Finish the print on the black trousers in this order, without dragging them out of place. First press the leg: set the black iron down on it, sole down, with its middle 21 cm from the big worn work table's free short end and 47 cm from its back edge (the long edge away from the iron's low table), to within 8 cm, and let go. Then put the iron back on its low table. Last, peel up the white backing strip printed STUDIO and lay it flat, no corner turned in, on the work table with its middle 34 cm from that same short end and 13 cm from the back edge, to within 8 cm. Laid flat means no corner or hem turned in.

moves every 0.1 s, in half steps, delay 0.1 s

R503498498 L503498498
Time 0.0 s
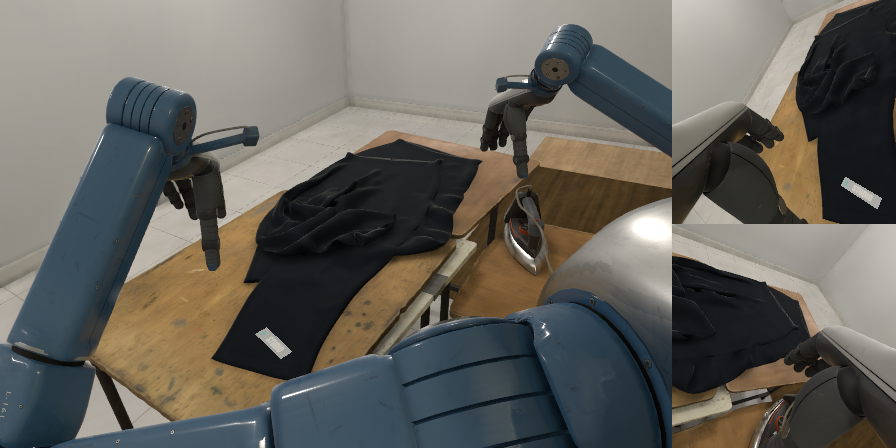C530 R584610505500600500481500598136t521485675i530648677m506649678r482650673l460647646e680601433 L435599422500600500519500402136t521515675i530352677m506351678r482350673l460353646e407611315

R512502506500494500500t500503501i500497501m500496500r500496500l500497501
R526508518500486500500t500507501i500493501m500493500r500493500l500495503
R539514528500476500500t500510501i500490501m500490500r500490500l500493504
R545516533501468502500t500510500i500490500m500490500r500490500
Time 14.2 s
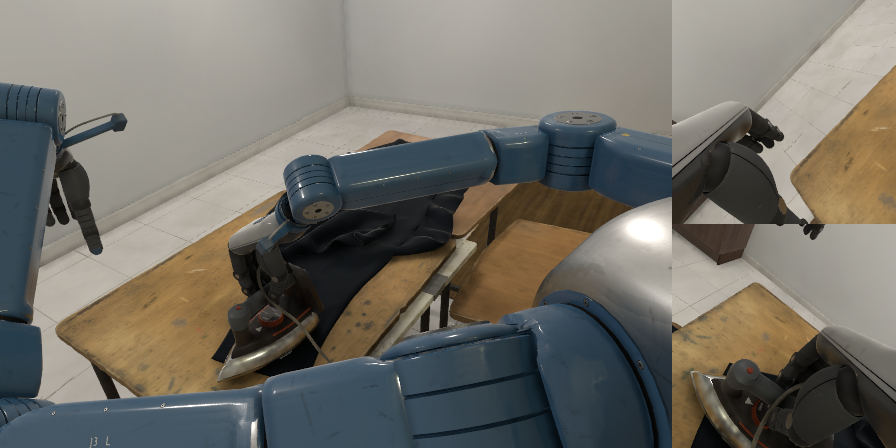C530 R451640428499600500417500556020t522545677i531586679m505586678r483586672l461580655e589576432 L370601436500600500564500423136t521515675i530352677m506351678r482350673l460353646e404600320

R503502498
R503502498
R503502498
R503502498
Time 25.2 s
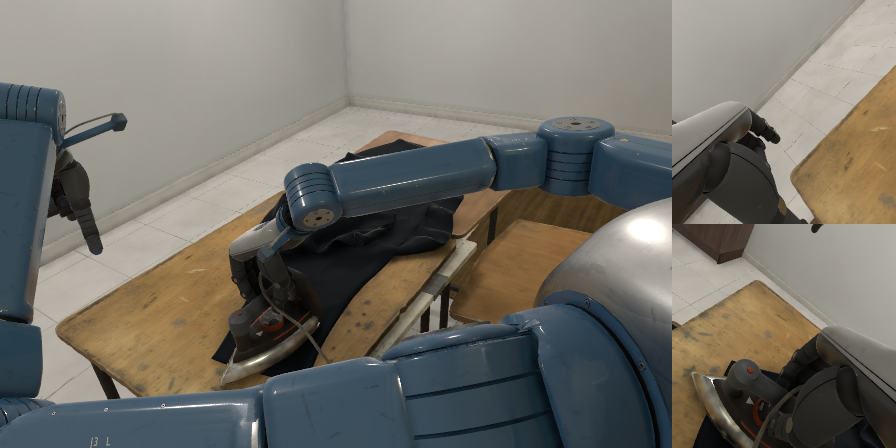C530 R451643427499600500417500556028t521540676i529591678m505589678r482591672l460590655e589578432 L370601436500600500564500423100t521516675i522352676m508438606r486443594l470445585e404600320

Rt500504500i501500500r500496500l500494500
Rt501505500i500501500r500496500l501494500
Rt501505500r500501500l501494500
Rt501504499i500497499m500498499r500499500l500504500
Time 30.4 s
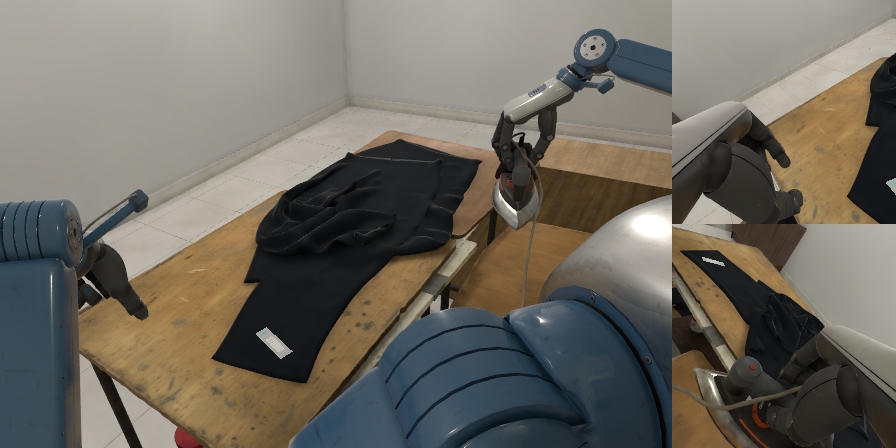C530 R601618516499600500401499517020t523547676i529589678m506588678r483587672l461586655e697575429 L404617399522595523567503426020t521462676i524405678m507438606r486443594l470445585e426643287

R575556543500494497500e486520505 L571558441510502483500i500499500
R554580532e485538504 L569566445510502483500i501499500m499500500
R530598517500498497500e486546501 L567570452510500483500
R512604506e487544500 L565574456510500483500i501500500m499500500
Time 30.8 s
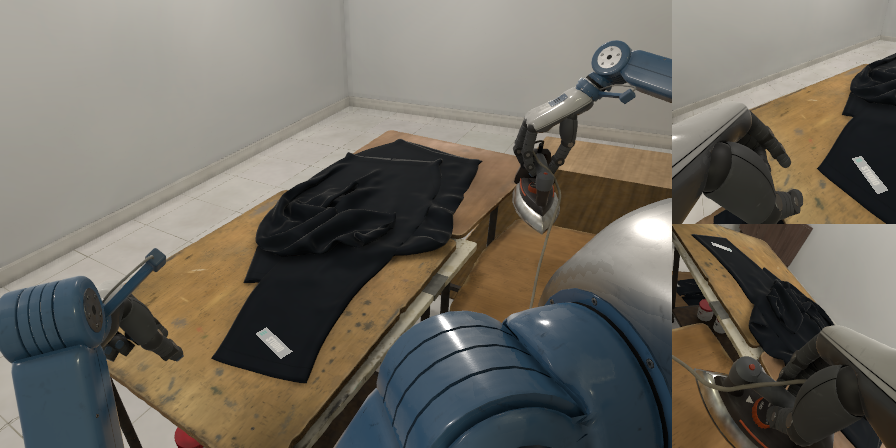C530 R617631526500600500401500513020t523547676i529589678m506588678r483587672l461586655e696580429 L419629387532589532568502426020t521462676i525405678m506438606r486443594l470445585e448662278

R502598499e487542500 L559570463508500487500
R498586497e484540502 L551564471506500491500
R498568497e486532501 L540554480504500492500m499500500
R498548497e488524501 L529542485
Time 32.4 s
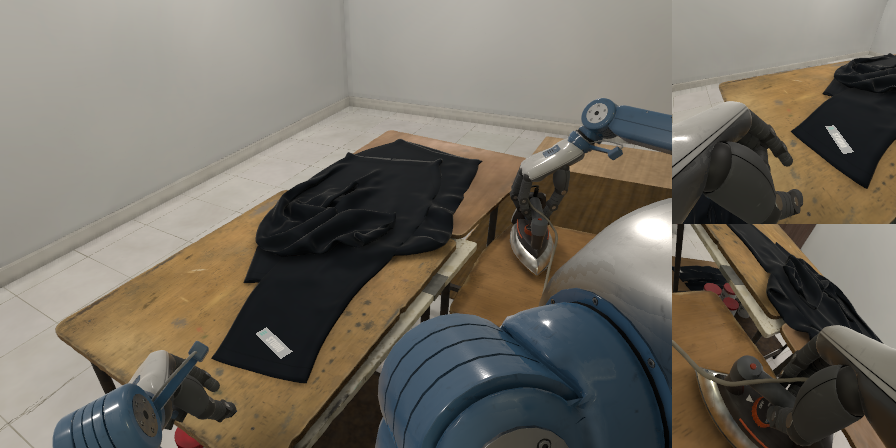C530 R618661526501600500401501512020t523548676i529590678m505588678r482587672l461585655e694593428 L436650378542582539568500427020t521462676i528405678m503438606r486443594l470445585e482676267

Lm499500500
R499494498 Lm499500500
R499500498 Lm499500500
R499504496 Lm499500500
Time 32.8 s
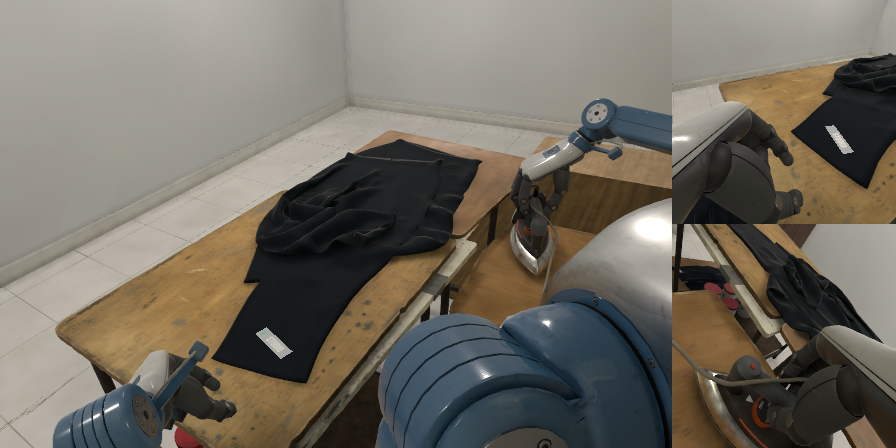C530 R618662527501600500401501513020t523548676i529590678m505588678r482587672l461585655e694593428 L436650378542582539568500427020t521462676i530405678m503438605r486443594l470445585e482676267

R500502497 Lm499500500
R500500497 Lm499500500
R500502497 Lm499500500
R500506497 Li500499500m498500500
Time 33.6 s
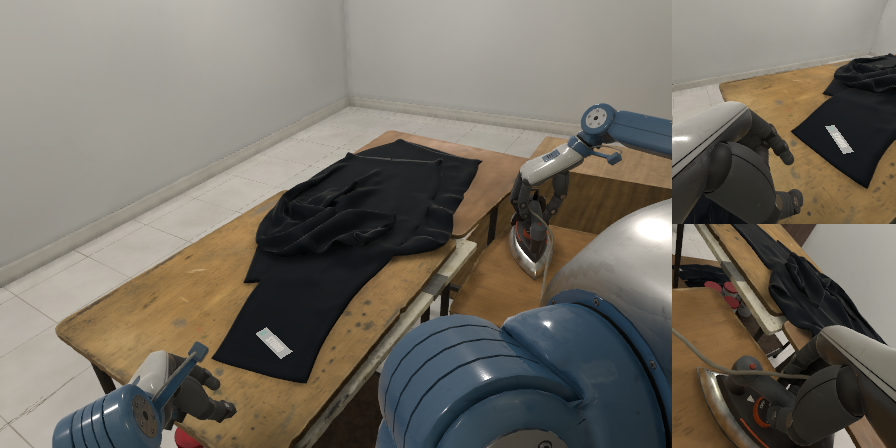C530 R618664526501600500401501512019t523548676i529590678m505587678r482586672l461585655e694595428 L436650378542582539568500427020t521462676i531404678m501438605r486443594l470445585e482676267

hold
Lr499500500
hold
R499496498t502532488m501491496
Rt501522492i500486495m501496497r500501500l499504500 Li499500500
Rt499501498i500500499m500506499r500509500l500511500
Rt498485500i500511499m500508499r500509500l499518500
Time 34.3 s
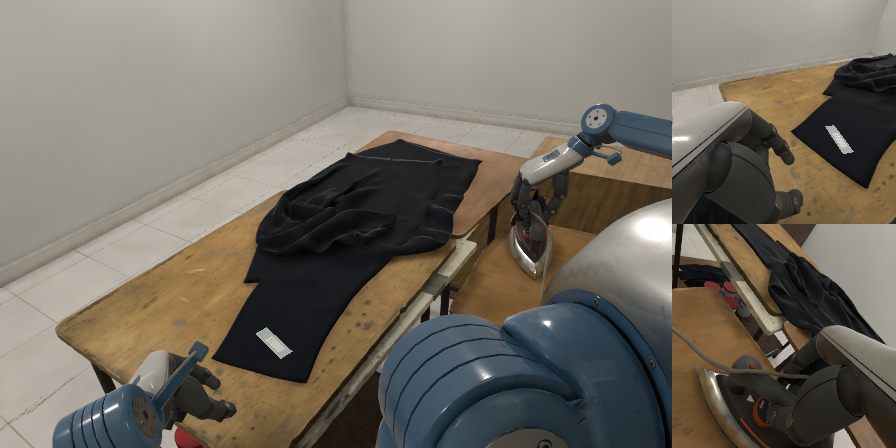C530 R618664527500600501401500513019t523548676i530590678m506588678r482587672l461585655e694595428 L436650378542582539568500427020t521463676i532404678m501439605r485443594l470445585e482676267

R500496497t498482501i500512500m500510500r500513500l500516500
Rt498483501i500511500m500510501r500509500l500510500
Rt500493501i500504501r500506500 Lr499500500
R500500497t500499500
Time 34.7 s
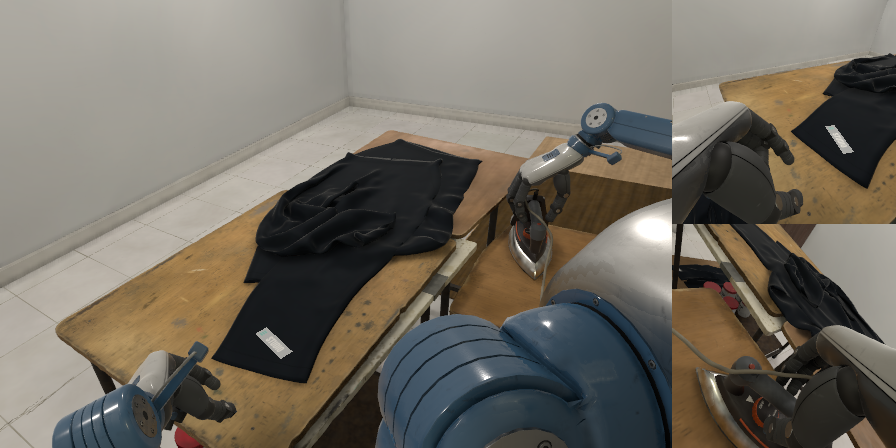C530 R618664526500600501401500512048t521531676i530602678m506599677r482601672l460605655e694595428 L436650378542582539568500427020t521462676i532404678m501439605r485443594l470445585e482676267

Ri500499500
hold
Rt500501500
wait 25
R499484498t500496500i500504500m500504500r500504500l500504500
R499468498t500493500i500507500m500507500r500507500l500507500
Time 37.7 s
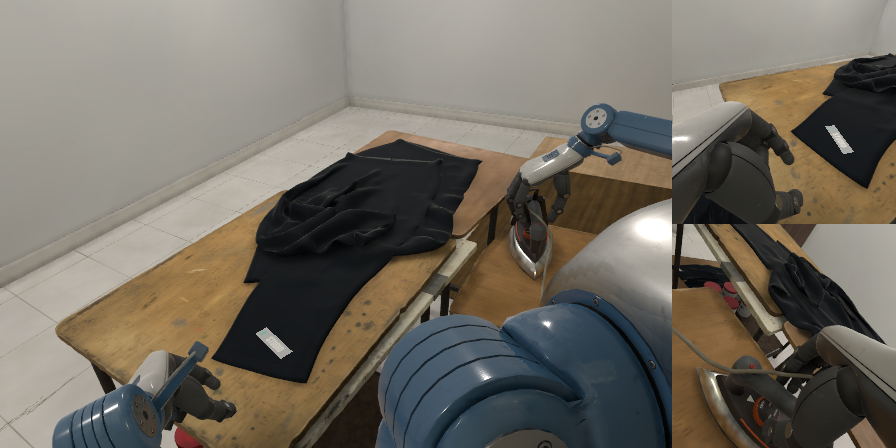C530 R618664526500600500401500513050t521531677i530602678m506602678r482603672l461606655e694595428 L436650378542582539568500427020t521463676i532404678m501439605r484443594l469445585e482676267

R496448498t500490500i500510500m500510500r500510500l500510500
R496436498t500489500i500510500m500510500r500510500l501509500
R497420500i500507500m500507500r500508500l500507499
R502412499m500504500e497462510
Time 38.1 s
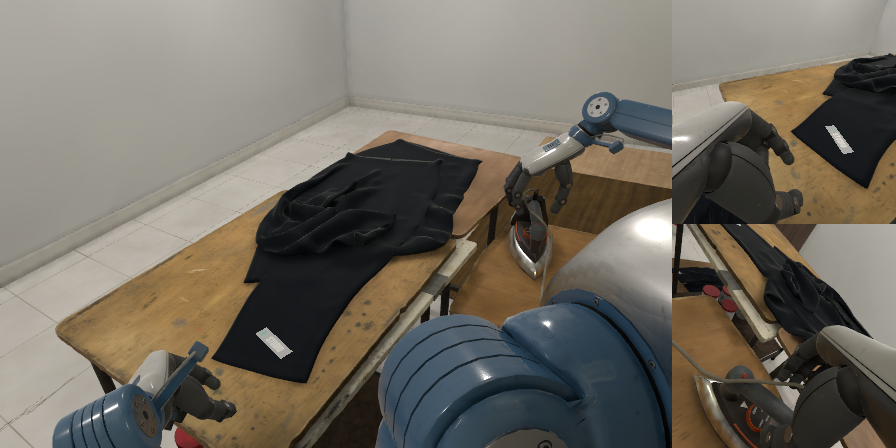C530 R617655526500600501401500513071t521520677i530613678m506613678r482613672l461617656e694592428 L436650378542582539568500427020t521463676i532404678m501439605r484443594l469445585e482676267

R503410498l500502500e499458508
R505416496e498464507
R503430498e493472508
R503446498e492476509
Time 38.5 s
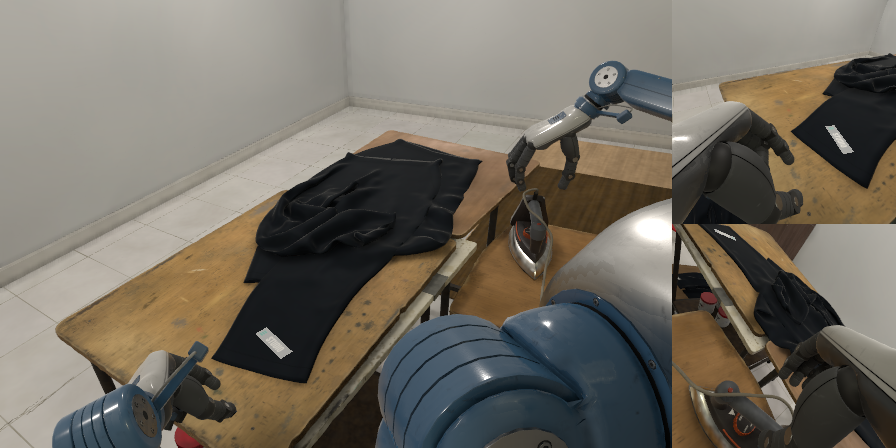C530 R618638526500600501401500513079t521516677i530616678m506617678r482618672l461621655e696584429 L436650378542582539568500427020t521463676i532404678m501439605r484443594l469445585e482676267

R502468499
hold
R500498497
hold
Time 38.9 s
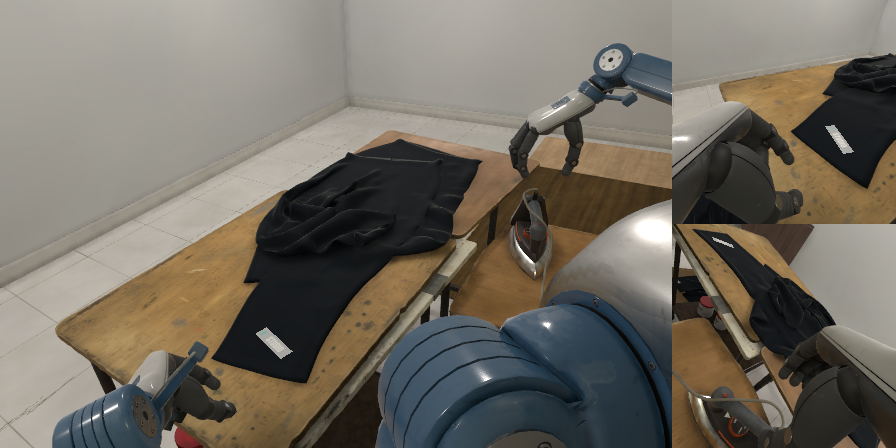C530 R618630527500600501401500512079t521516677i530616678m506617678r482618672l461621655e696580429 L436650378542582539568500427020t521463676i532404678m501439605r484443594l469445585e482676267

hold
hold
hold
R500500497
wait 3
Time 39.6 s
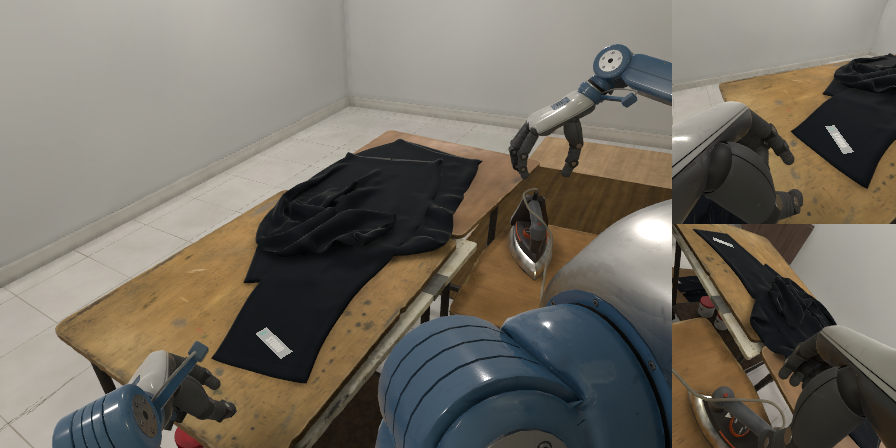C530 R618631526500600500401500513079t521516677i530616678m506617678r482618672l461621655e696581429 L436650378542582539568500427020t521463676i532404678m501439605r484443594l469445585e482676267

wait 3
Rt500498501i499503501m500497499
Rt500490502i497512502m500479490r500487497l501495500
Rt500479501i495520501m501458468r501462480l504468496
Rt501477499i494520499m502453447r503443447l509440471
Rt500480497i495518496m503470448r503459436l508445442
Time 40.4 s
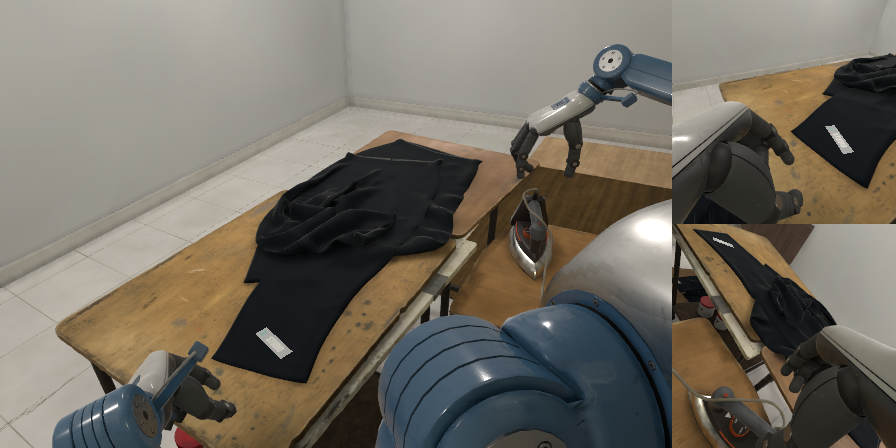C530 R618631526500600500401500513085t521505678i527630680m506591664r482599666l463608655e696581429 L436650378542582539568500427020t521463676i532404678m501439605r484443594l469445585e482676267

Ri497511497r502483449l505474439
Rm501497488l501496467
Rm500500493
Rm500501494r500500497l501500497
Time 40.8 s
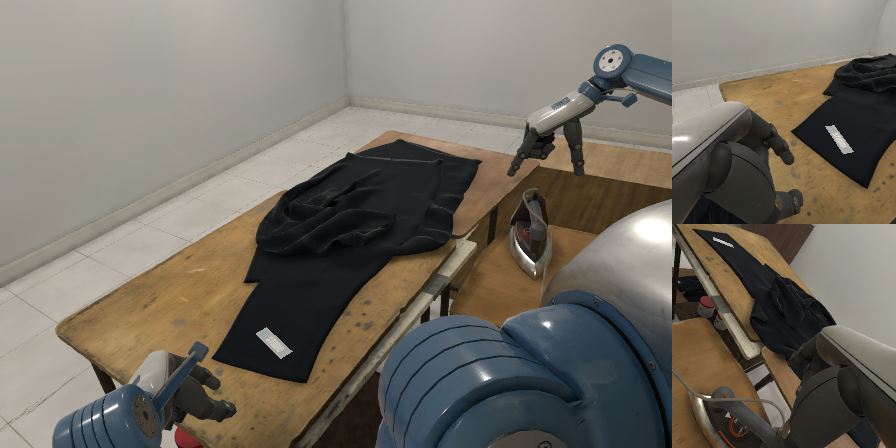C530 R618631526500600500401500513098t521485675i522649676m509561612r485557597l470555590e696581429 L436650378542582539568500427020t521463676i532404678m501439605r484443594l469445585e482676267

hold
Rl500500497
R495498494t500507501i500497501l500501497
R477498483500502500500t501510501i500494502
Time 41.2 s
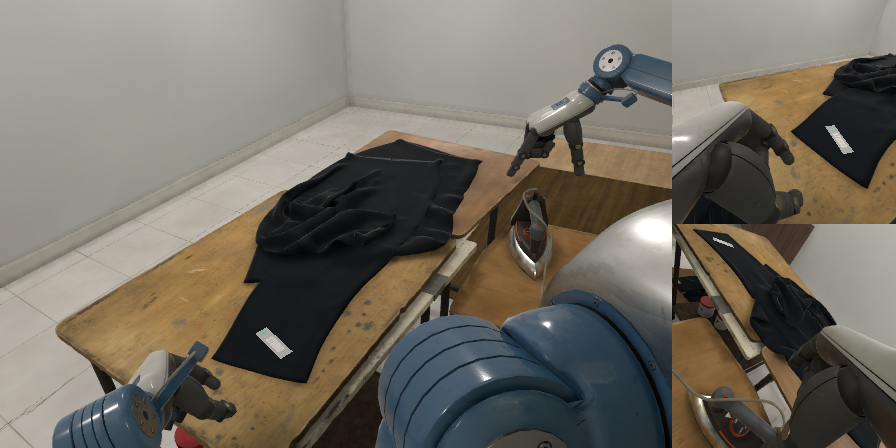C530 R618631526500600500401500513099t521485675i522649676m509562606r486557594l470555587e696581429 L436650378542582539568500427020t521463676i532404678m501439605r484443594l469445585e482676267

R455498471498504501500t500512501i500491502
R434498460498506501500t500510500i500490501
R419498453498508501500t500510500i500490500e495500504
R409498446498508501500t500510500i500491499
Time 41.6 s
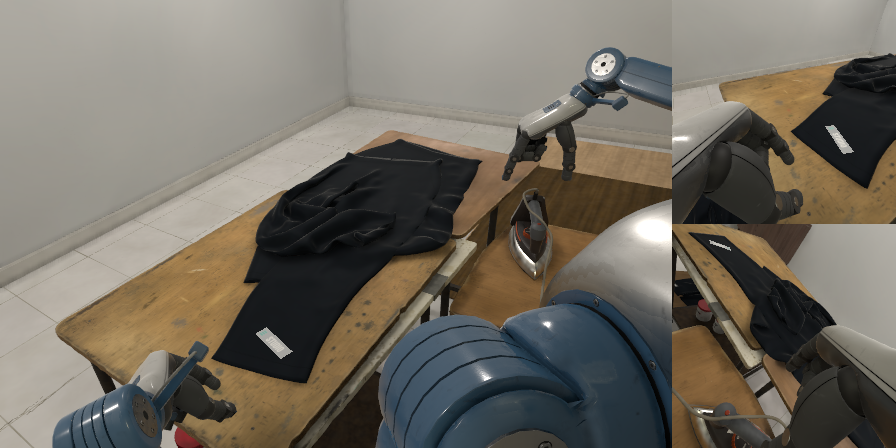C530 R610631521500600499401500515080t521499677i522638679m509562606r486557594l470556585e697582429 L436650378542582539568500427020t521463676i532404678m501439605r484443594l469445585e482676267

R405498441498510501500t500511500i500491500
R403500441498512504500t500511500i500491500
R403500441498514504500t500511500i500490500e483504508
R403498441498514504500t500510500i500489500e477498513
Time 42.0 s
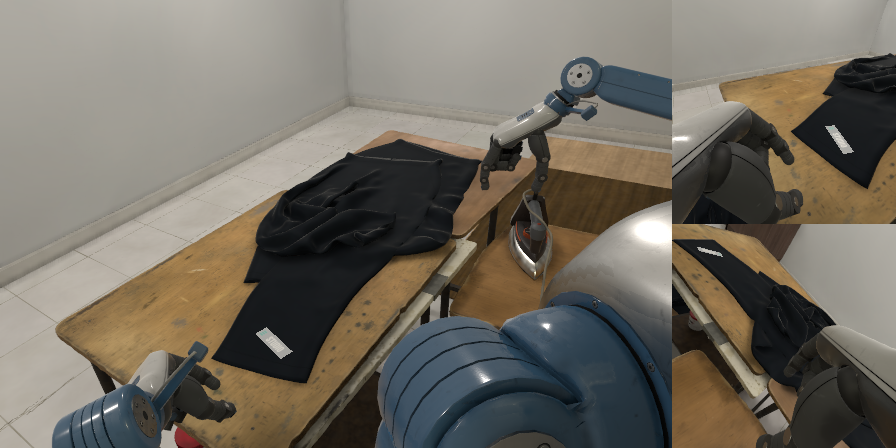C530 R590631510500600498403500523060t522512677i522625678m509562606r486557594l470556585e695582430 L436650378542582539568500427020t521463676i532404678m501439605r484443594l469445585e482676267

R403498441498514504500t500510500i500489500e474494515
R403500441498514504500t500509500i500490500
R401498442498516504500t500509500i500490500
R403498441498516504500t500509500i500490500
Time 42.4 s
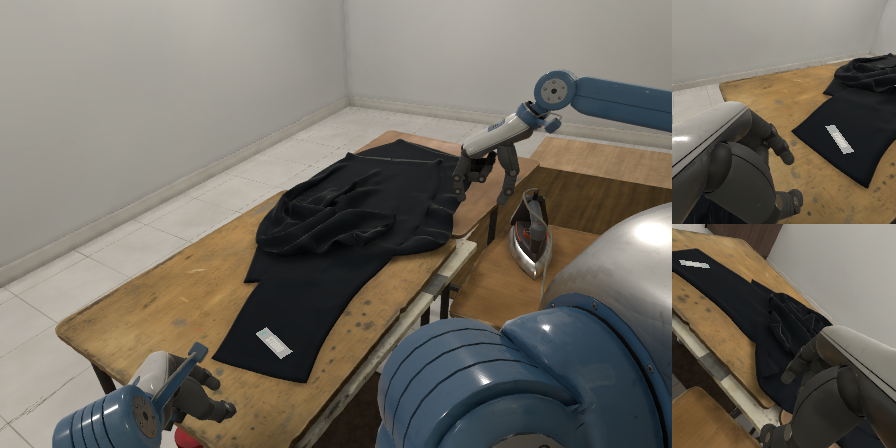C530 R569632497498600496406500533040t521525677i522611678m509562606r486557594l470556585e690580432 L436650378542582539569500427020t521463676i532404678m501439605r484443594l469445585e481676267

R404500440498516504500t500499500i500498500
R405500441497516502500t501509498i501488498m500500497r500500498l501500498e446498521
R403500441497516502500t500501500i500497500m500500499r501500500l501500500e443496521
R403500441498516504500t500499500i499500500m500500501e434494522
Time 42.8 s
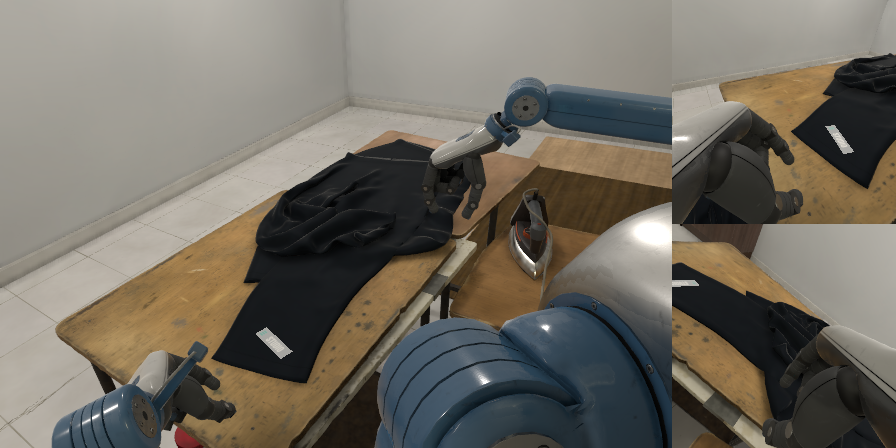C530 R548632485496600493410499544029t522531676i522602678m509562605r486557593l470556584e680580437 L436650378542582539568500427020t521463676i532404678m501439605r484443594l469445585e482676267

R404502440498516504500t500510498i500491498m500500499r500500499l500500499e434502520
R404498442498516504500t499499500i499500500m500500501r499500500l500500501e424502520
R403498441498516504500t500500501i500499500e420504518
R404500440498516504500i499504501r500500501l500500501e416502516
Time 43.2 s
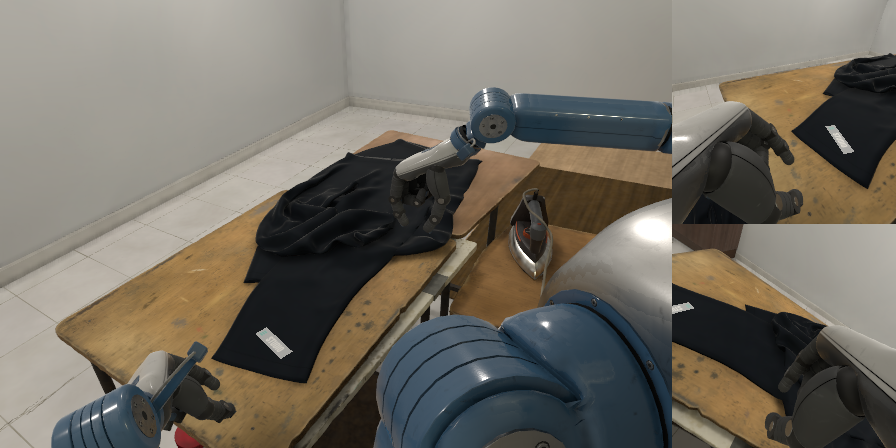C530 R527632473493599491416499555018t522538675i522595677m509561604r486557593l470556584e666579441 L436650378542582539568500427020t521463676i532404678m501439605r484443594l469445585e482676267

R405500441498516504500
R405498441498516504500
R404498440498514501500
R403498441498514501500e401500502
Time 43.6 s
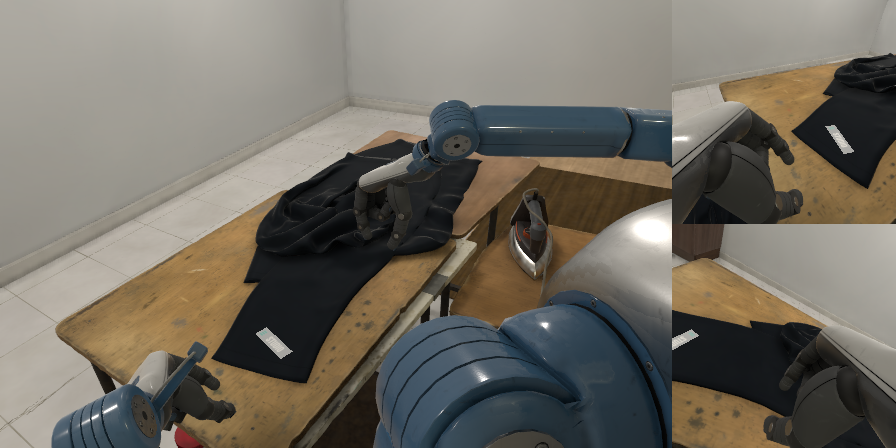C530 R507633461490599490424499565025t521534677i521599678m509561605r486557594l469555585e648580443 L436650378542582539568500427020t521463676i532404678m501439605r484443594l469445585e482676267

R403498441500514503500e398500497
R405500441500512503500e397500493
R404502440500510503500
R405504441500510503500
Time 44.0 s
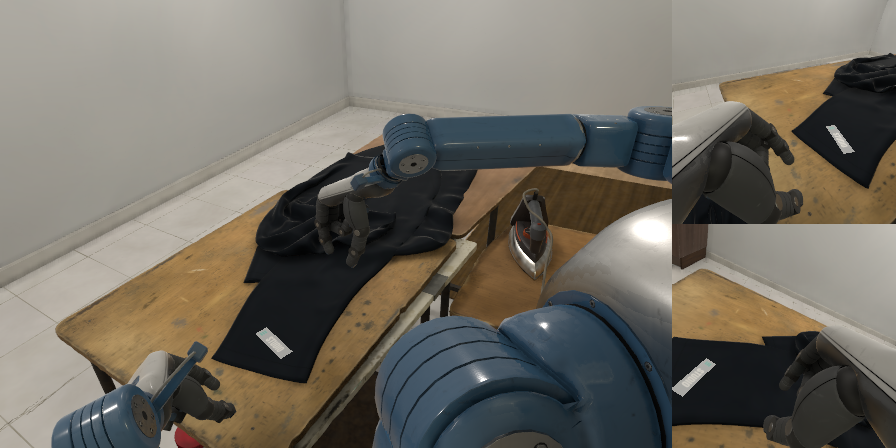C530 R486633448488599489430500572024t522534677i521599678m509562605r486557594l469555585e627579443 L436650378542582539568500427020t521463676i532404678m501439605r484443594l469445585e482676267

R407514440500510503500
R413530441e404516472
R421548442501504502500
R435564447
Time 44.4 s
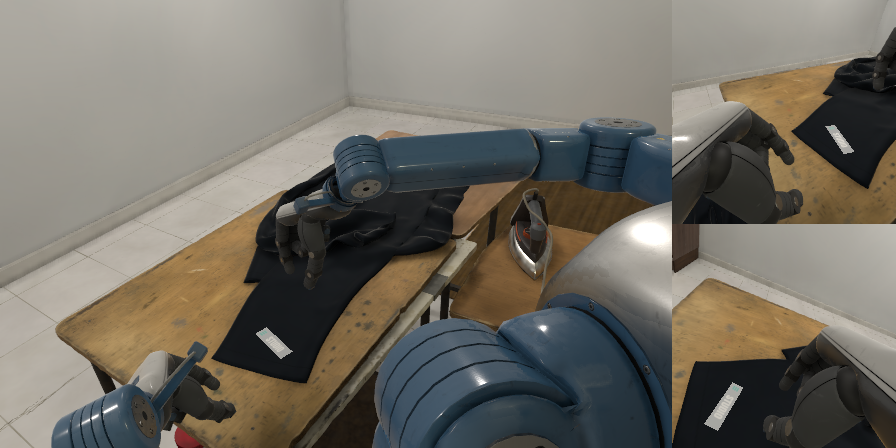C530 R466637436487598488435501576024t522534677i521599678m509562605r486557594l469555585e605582438 L436650378542582539568500427020t521463676i532404678m501439605r484443594l469445585e482676267

R449580453
R466580465e462546476
R483574475e477538483
R494556485
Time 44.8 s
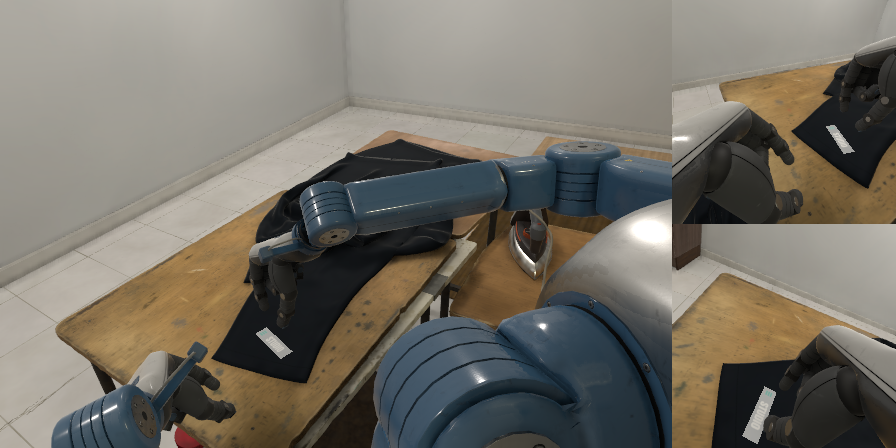C530 R454652426487598488436501577024t522534677i521599678m509562605r486557594l469555585e593590432 L436650378542582539568500427020t521463676i532404678m501439605r484443594l469445585e482676267

R499538488
R502518496
hold
hold
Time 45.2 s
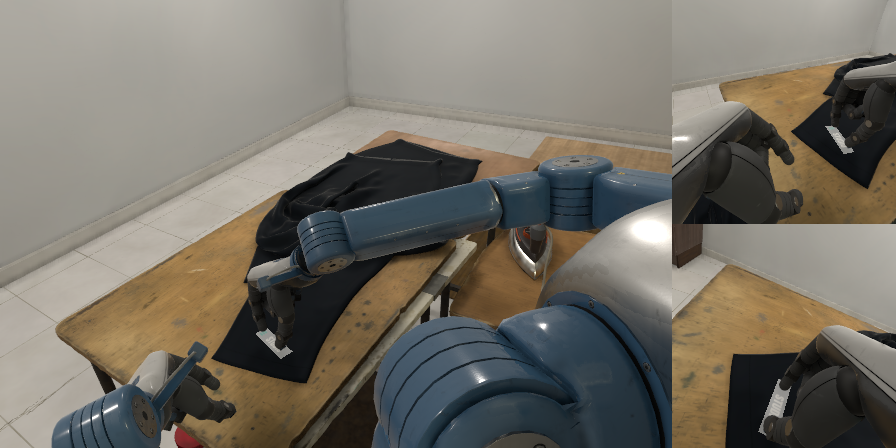C530 R452661424487598489436500577024t522534677i521599678m509562605r486557594l469555585e591595431 L436650378542582539568500427020t521463676i532404678m501439605r484443594l469445585e482676267

hold
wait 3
R504496499
hold
hold
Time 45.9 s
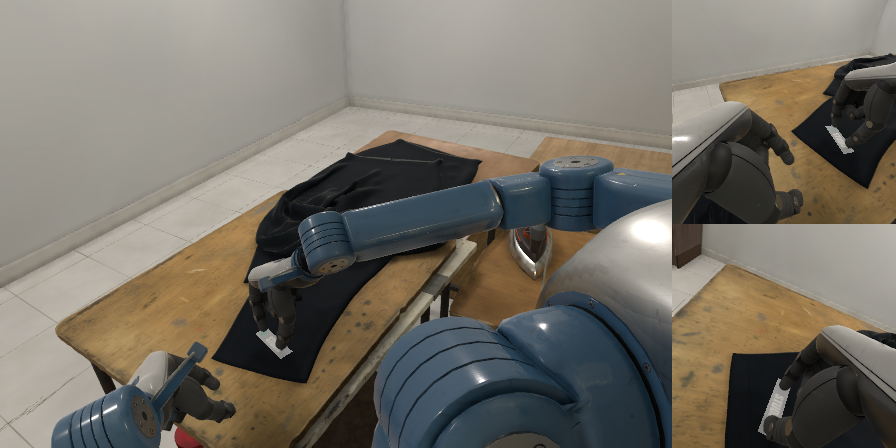C530 R453661424486598489436500577024t522534677i521599678m509562605r486557594l469555585e592595431 L436650378542582539568500427020t521463676i532404678m501439605r484443594l469445585e482676267

hold
hold
R502498499
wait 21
R502498499
R502500499
R502504499
R502504499
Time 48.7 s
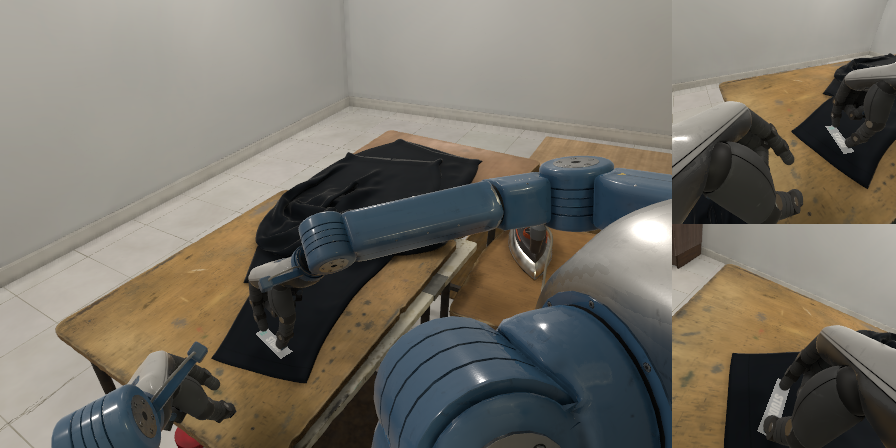C530 R453661424486598489436500577024t522534677i521599678m509562605r486557594l469555585e592595431 L436650378542582539568500427020t521463676i532404678m501439605r484443594l469445585e482676267

R502504499
R503504498
R503504498
R502504499
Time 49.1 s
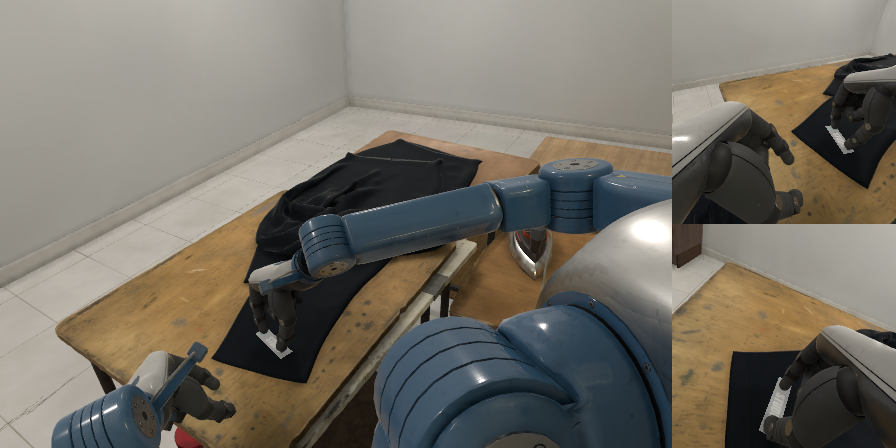C530 R452663424486598489436500577024t522534677i521599678m509562605r486557594l469555585e592596430 L436650378542582539568500427020t521463676i532404678m501439605r484443594l469445585e482676267

R502504499
R502506499
R503504500
R502504499e498516494
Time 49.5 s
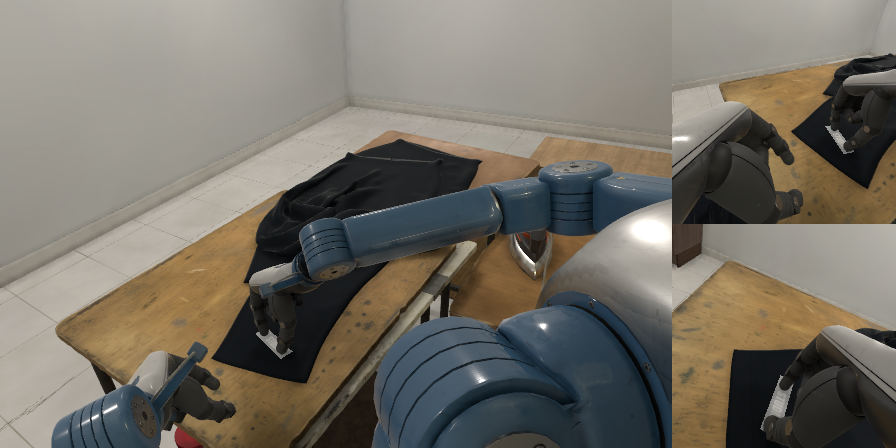C530 R452664424486598489436500577024t522534677i521599678m509562605r486557594l469555585e592597430 L436650378542582539568500427020t521463676i532404678m501439605r484443594l469445585e482676267

R503504498e498526491
R503506498e500532490
R503506500e498526491
R502506499
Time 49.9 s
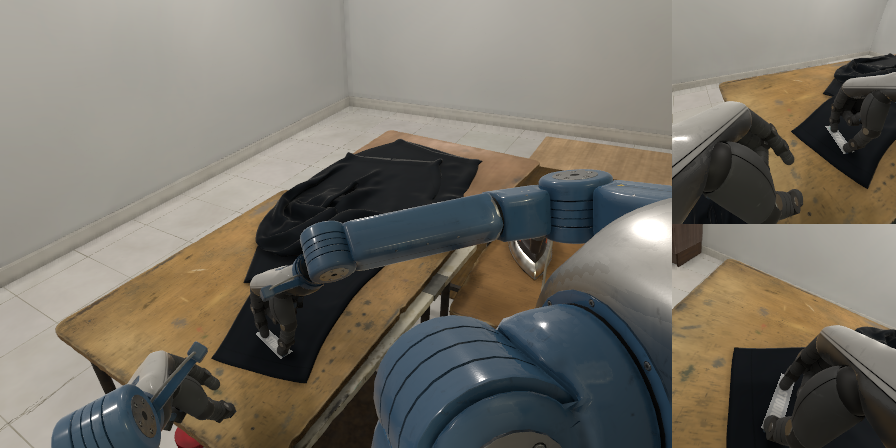C530 R453665424486598489436500577024t522534677i521599678m509562605r486557594l469555585e592601429 L436650378542582539568500427020t521463676i532404678m501439605r484443594l469445585e482676267

R502504499
R502498499
hold
hold
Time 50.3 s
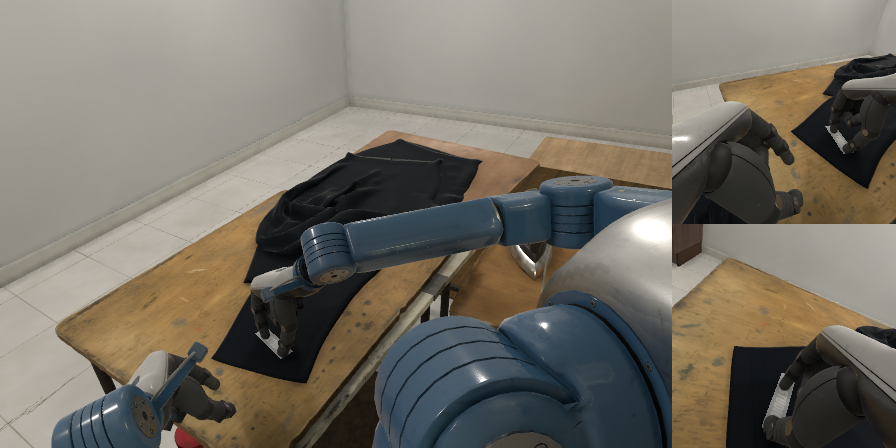C530 R453666424487598488436500577024t522534677i521599678m509562605r486557594l469555585e592603429 L436650378542582539568500427020t521463676i532404678m501439605r484443594l469445585e482676267

hold
Rt499500499
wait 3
Rt500503500i500497500m500500499l501500499
Rt501507499i501493499m500500496r500501497l501501497
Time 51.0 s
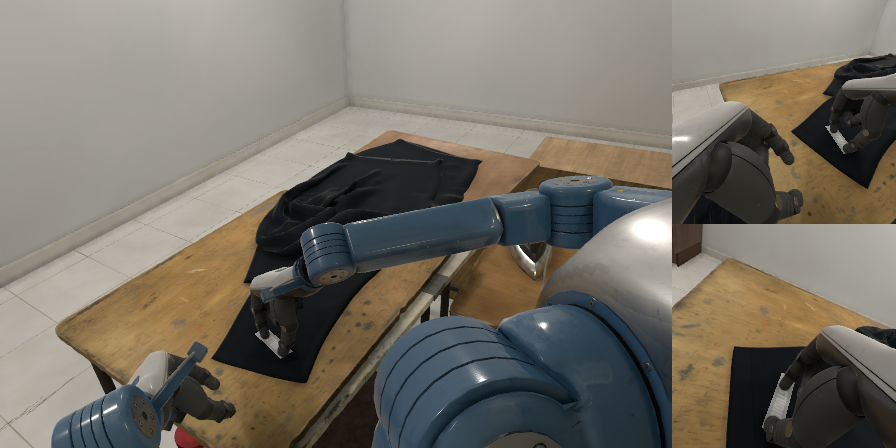C530 R453666424486598489436500577025t521534676i521599678m509562605r486557594l469555585e592603429 L436650378542582539568500427020t521463676i532404678m501439605r484443594l469445585e482676267

R502496499t501514498i502486497m500499495r500500496l501501496
Rt502524494i503476493m500500495r500500496
Rt503528492i504473491m500500495r500500496l501501496
Rt502522493i503480493m500500495r500500496
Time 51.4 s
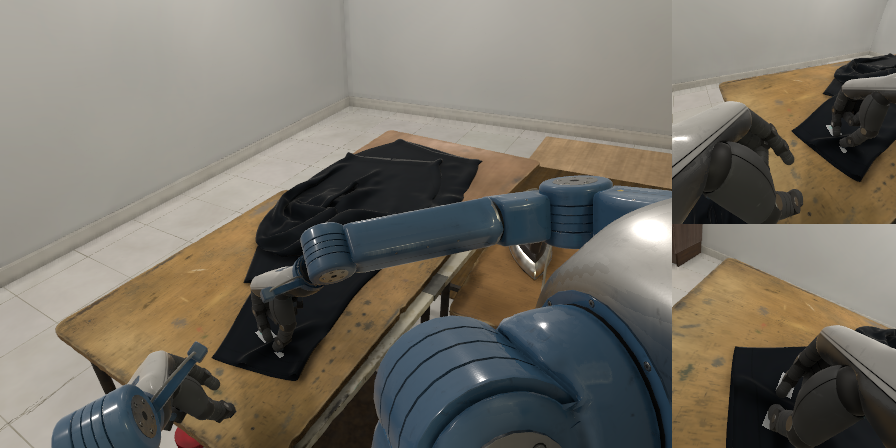C530 R453666424486598489436500577000t523554672i524578673m509561599r486557589l470557581e592603429 L436650378542582539568500427020t521463676i532404678m501439605r484443594l469445585e482676267

Rt501516494i502485495m500500496r500501496l500501497
Rt501517494i502484494m500500496r500501496l500500497
Rt502519493i503482493m500500496r500501496l500501497
Rt502521493i503481493m500501496r499501496l500501497
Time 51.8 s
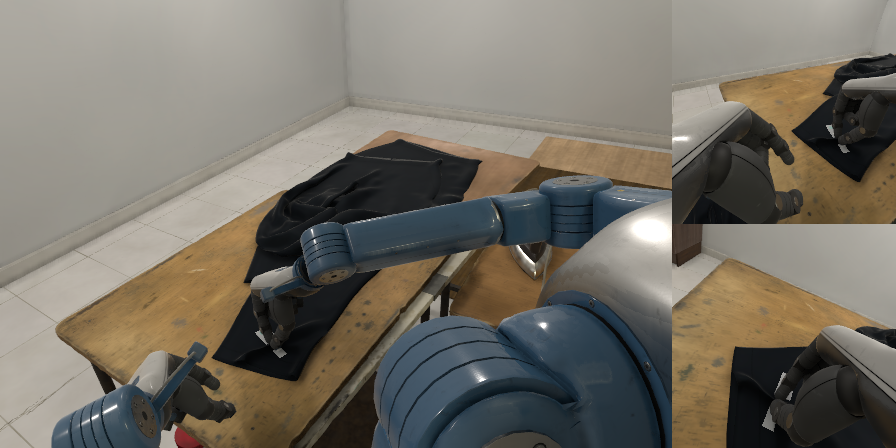C530 R452666424486598489436500577000t523556673i524577674m509561594r486558584l470558576e592603429 L436650378542582539568500427020t521463676i532404678m501439605r484443594l469445585e482676267

Rt502521492i503480492r499501497l500501497
Rt502522491i503479491m500502498r499502498
Rt502524491i504478491r500502498
Rl500501499
Ri504477491m500501499r500502499
Rt502525490i504476490
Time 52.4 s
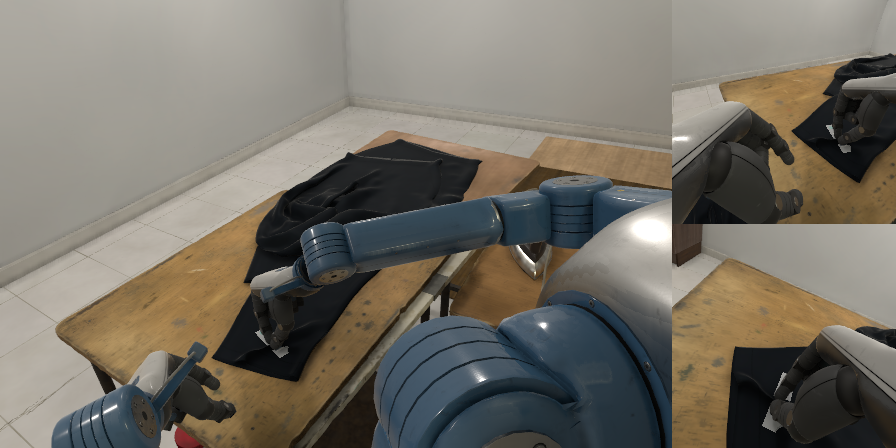C530 R452666424486598489436500577000t522556674i524576675m509563589r486560580l469559572e592603429 L436650378542582539568500427020t521463676i532404678m501439605r484443594l469445585e482676267

Rt503526489
Rt502527489i502475488
Rt503522491i494482491
Ri496482491
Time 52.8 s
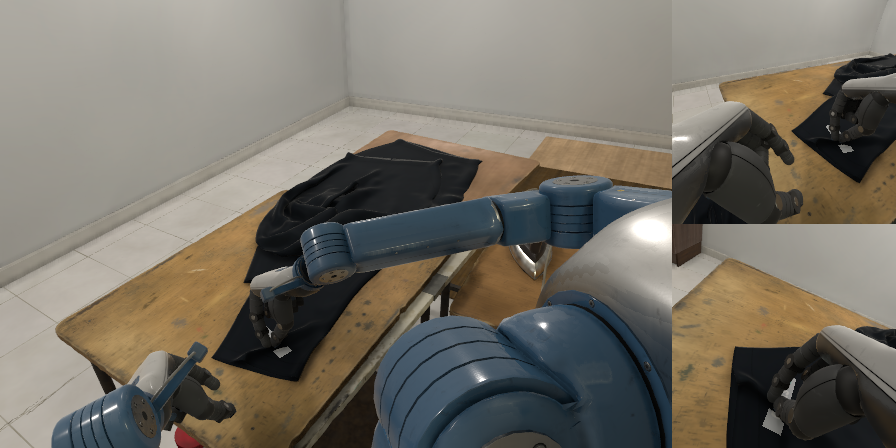C530 R452666424486598489436500577000t518564672i532570674m509564589r486561579l469560572e592603429 L436650378542582539568500427020t521463676i532404678m501439605r484443594l469445585e482676267

Ri503479490
Rt512520492
Ri504478490
Rt511521492
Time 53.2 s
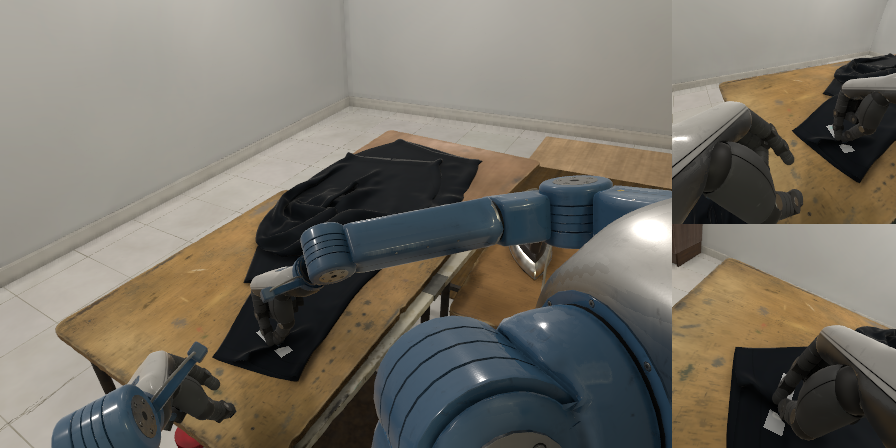C530 R452666424486598489436500577000t513564671i526571675m509564589r486561579l469560572e592603429 L436650378542582539568500427020t521463676i532404678m501439605r484443594l469445585e482676267

hold
Ri504478489
Rt512522492
Rt512522491
hold
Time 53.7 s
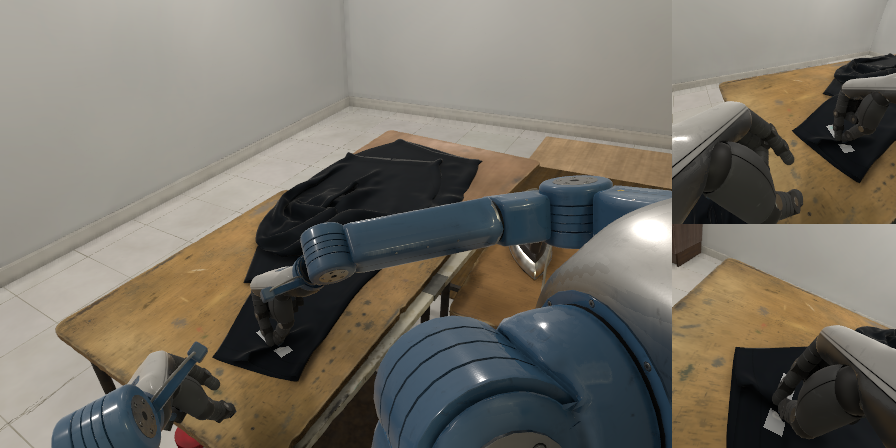C530 R452666424486598489436500577000t512564672i526570675m509564589r486561579l469560572e592603429 L436650378542582539568500427020t521463676i532404678m501439605r484443594l469445585e482676267

Rt512522491i503477488
hold
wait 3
R503484500498498501500
R505472504495496504500
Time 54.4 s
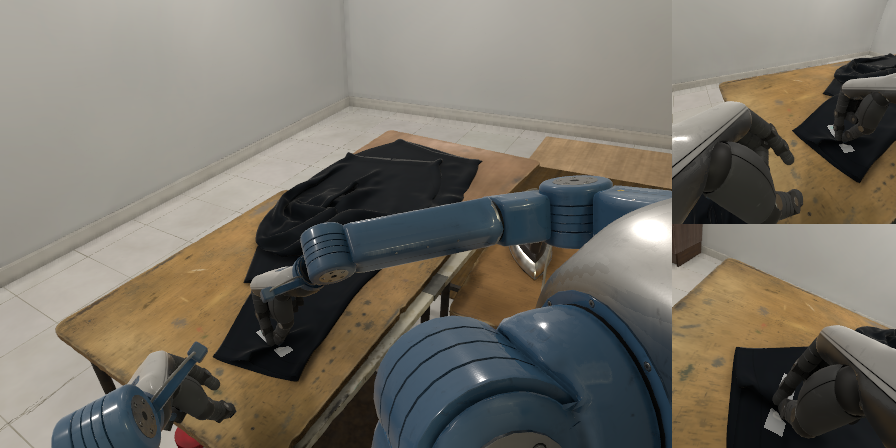C530 R452666424486598489436500576000t511564672i524570675m509564589r486561579l469560572e592603429 L436650378542582539568500427020t521463676i532404678m501439605r484443594l469445585e482676267

R507464510489490508500
R510464513484484515500t513522491
R512466519480480517500t510492504i499508503m499498517r500496514l501496512
R508478511486486511500t510495504i499505503e530504510
